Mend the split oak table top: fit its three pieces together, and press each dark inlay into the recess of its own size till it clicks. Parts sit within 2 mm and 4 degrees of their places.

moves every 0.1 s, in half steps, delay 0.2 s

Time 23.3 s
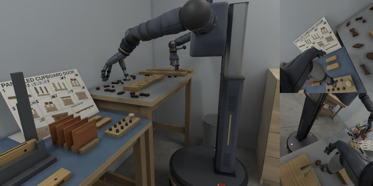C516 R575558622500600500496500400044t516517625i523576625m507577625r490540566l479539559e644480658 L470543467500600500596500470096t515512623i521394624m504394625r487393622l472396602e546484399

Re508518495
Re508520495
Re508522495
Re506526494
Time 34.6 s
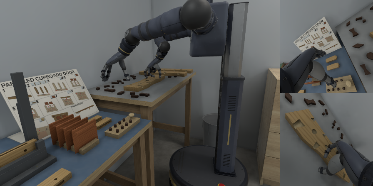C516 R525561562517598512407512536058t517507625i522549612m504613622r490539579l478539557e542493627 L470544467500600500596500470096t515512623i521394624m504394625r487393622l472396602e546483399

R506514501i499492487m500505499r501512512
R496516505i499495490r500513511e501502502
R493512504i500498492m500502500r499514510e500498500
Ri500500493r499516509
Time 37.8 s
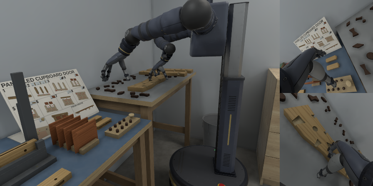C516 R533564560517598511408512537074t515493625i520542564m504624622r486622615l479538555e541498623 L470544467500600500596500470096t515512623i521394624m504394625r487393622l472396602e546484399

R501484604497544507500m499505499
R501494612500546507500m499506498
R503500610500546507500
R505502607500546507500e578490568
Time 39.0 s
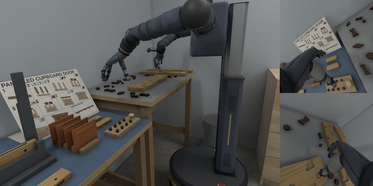C516 R537557626506600500481501598074t515493625i520542564m504623622r486622615l479538555e584485660 L470544467500600500596500470096t515512623i521394624m504394625r487393622l472396602e546483399

R527504604506550506500e552494509
R528508601508548504500e546494508
R523514578507538503500e529498505
R514524546504522502500
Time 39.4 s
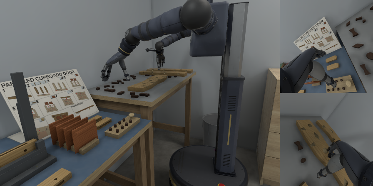C516 R542558650502600503519497598074t515493625i520542564m504623622r486622615l479538555e599484664 L470544467500600500596500470096t515512623i521394624m504394625r487393622l472396602e546483399

R506522520503510501500
hold
R499500498500500500500
hold
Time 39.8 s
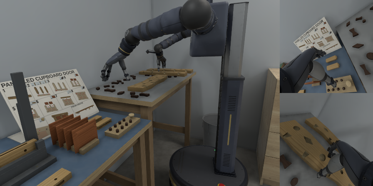C516 R545562659502600505534495594074t515493625i520542564m504623622r486622615l479538555e603485664 L470544467500600500596500470096t515512623i521394624m504394625r487393622l472396602e546484399

hold
hold
R498510501
R498522501
R500532500
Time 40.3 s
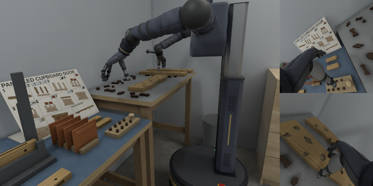C516 R545562659502600505534495594074t515493625i520542564m504623622r486622615l479538555e602485664 L470544467500600500596500470096t515512623i521394624m504394625r487393622l472396602e546484399

R500538500
R500534500
R500524500
R500512500
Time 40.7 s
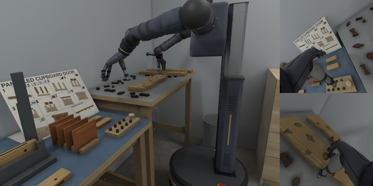C516 R545568659502600505534495594074t515493625i520542564m504623622r486622615l479538555e600487664 L470544467500600500596500470096t515512623i521394624m504394625r487393622l472396602e546484399

R502504499
hold
hold
Rt500505500m500491502r501493503
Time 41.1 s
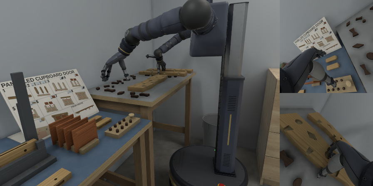C516 R545572659502600505534495594074t515493625i520542564m504623622r486622615l479538555e599489664 L470544467500600500596500470096t515512623i521394624m504394625r487393622l472396602e546484399

Rt500521500m500481505r502482507
Rt500528500m500480505r501481506
Rt500522499m500483502r501485504
R501500502t501532496m500483501r500486502
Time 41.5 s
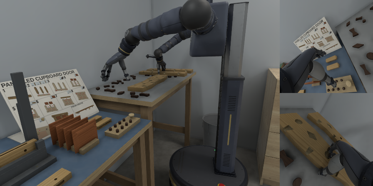C516 R545572659502600504534495594056t515505625i520542564m504610625r487610620l479538555e599489664 L470544467500600500596500470096t515512623i521394624m504394625r487393622l472396602e546484399

Rt501541492m500481501r501482502
Rt500542492r501478503
Rt498542492r502476503
Rt496541492
Rt495542491
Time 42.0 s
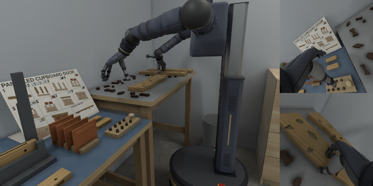C516 R545572659501600504533496594053t515507625i520542564m503609625r486607621l479538555e599488664 L470544467500600500596500470096t515512623i521394624m504394625r487393622l472396602e546484399

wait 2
R500494500
R500486500
R500470500
R499452498
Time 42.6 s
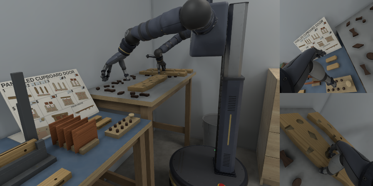C516 R545572659502600504534496594053t514507625i520542564m503609625r486607621l479538555e600488664 L470544467500600500596500470096t515512623i521394624m504394625r487393622l472396602e546484399

R501438497
R499440498
R502464499
R500486500502500499500
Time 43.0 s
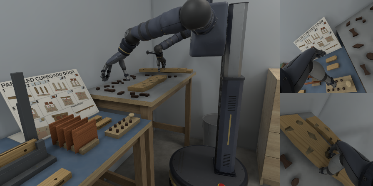C516 R545562659501600504534496594053t513507625i520542564m503609625r486607621l479538555e602486664 L470544467500600500596500470096t515512623i521394624m504394625r487393622l472396602e546484399

hold
hold
R492492484502492499500
R480490465502482499500e475494498
